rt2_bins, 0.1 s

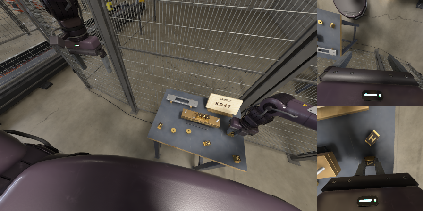R 422 -361 25, 0 0 -100, -21 -98 0, 25. L 461 355 337, 0 0 -100, 0 100 0, 110. Base. Camera 126 13 621, 56 11 -82, 19 -98 0

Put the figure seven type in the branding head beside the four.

0 128 128 130 128 128 128 254 128 128 128 128 128 128 0 128 128 128
